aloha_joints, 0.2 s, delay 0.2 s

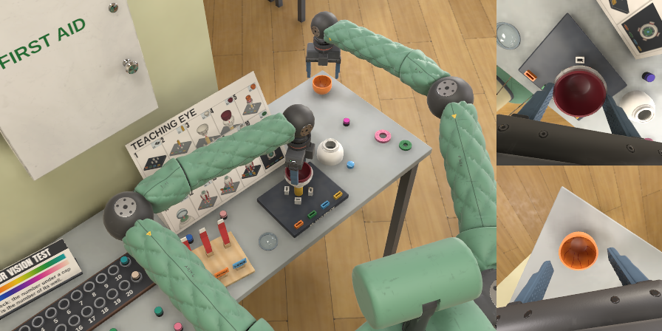R joints 104 25 -117 48 -67 83 -132, 1058 -323 82, 0 0 -100, -50 -86 0, 86. L joints 104 26 -94 109 102 -89 -48, 675 -46 135, 0 0 -100, 76 -64 0, 76. Torso joints 485. Base. Camera -231 373 1418, 60 -18 -78, -38 -92 -8
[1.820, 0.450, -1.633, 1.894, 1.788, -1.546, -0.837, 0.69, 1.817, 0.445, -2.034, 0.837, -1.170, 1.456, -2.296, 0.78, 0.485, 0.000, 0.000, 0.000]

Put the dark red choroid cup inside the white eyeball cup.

[1.819, 0.451, -1.633, 1.896, 1.788, -1.546, -0.836, 0.79, 1.816, 0.445, -2.034, 0.837, -1.171, 1.455, -2.295, 0.78, 0.485, 0.000, 0.000, 0.000]
